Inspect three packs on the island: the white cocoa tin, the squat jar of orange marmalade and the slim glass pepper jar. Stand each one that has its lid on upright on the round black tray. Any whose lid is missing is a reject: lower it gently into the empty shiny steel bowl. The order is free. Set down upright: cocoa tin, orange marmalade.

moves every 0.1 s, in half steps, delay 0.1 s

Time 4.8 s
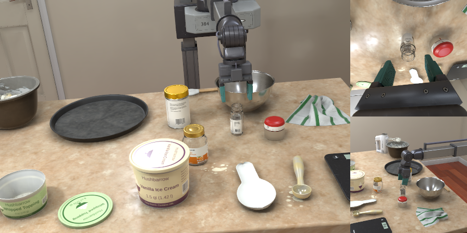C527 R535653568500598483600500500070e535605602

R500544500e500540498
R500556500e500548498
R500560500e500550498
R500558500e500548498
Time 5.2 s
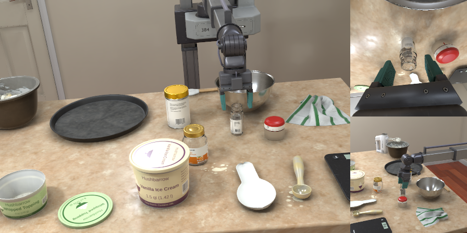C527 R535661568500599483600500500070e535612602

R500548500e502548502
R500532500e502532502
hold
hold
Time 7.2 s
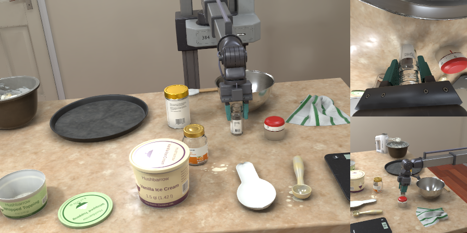C527 R535669568500598483600500500042e535621602

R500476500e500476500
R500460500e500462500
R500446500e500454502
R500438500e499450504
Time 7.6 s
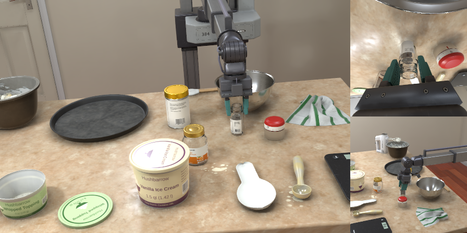C527 R535664568500598483600500500042e535617602

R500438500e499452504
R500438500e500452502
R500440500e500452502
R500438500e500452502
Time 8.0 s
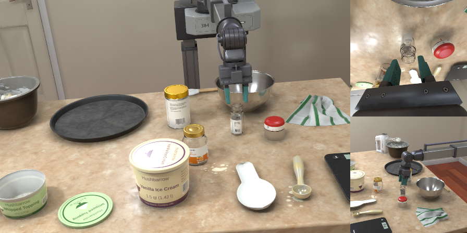C527 R535654568500598482600500500042e535607602

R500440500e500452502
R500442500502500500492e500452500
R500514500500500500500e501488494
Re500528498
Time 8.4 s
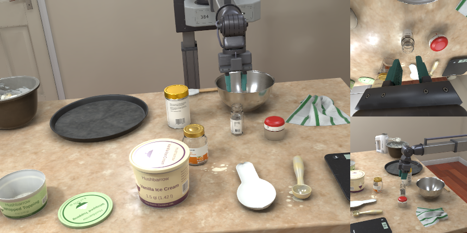C527 R535644568500598482600500500034e535597602

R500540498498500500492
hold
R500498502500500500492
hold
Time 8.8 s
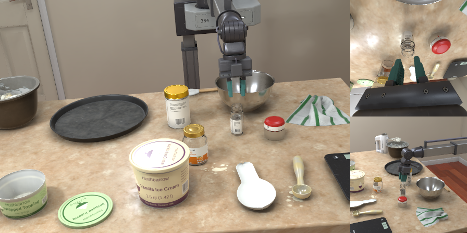C527 R535649568500598482600500500022e535601602

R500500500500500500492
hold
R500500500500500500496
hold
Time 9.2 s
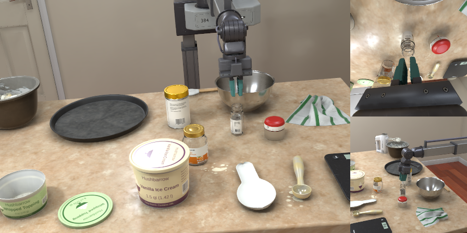C527 R535649568500598482600500500006e535601602

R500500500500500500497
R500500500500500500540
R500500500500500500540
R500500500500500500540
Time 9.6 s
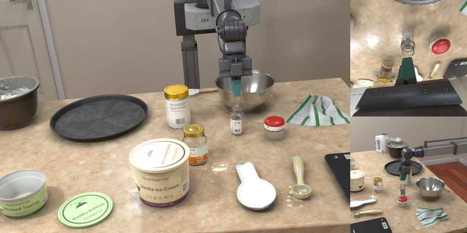C527 R535649568500598482600500500000e535601602

R500500500500500500540
R500500500500500500540
R500500500500500500540
R500500500500500500540
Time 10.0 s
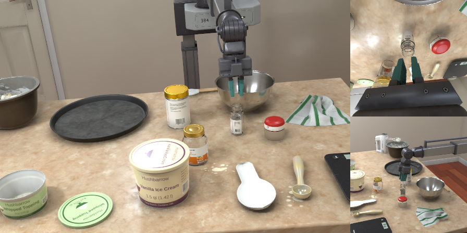C527 R535649568500598482600500500020e535601602

R500500500500500500540
R500500500500500500536
hold
hold
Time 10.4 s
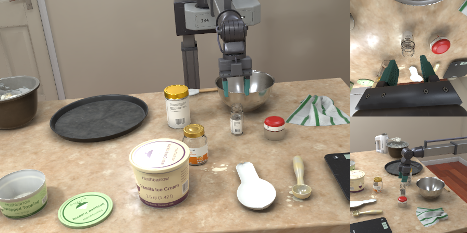C527 R535649568500598482600500500056e535601602

hold
hold
hold
hold
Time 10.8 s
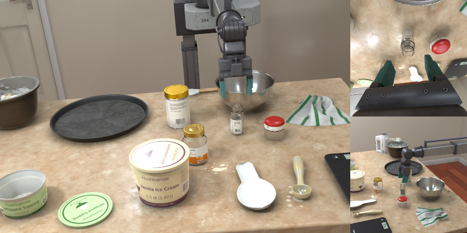C527 R535649568500598482600500500069e535601602

hold
R500502500
R500514500e500514500
R500530500e500530500
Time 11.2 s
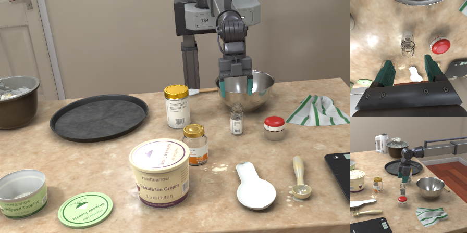C527 R535649568500598482600500500069e535601602

R500548500e500542498
R500558500e500548498
R500562500e501548496
R500560500e500548498
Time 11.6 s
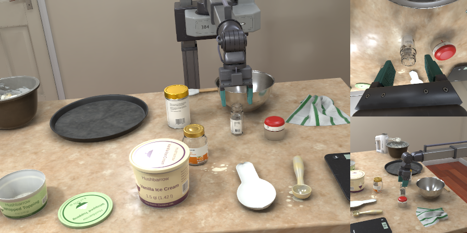C527 R535658568500598483600500500069e535609602

R500560500e500548498
R500554500e500548502
R500540500e500540502
hold
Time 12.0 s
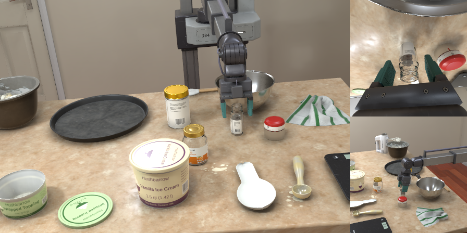C527 R535668568500598482600500500069e535619602

hold
hold
R500498500500500500492
hold
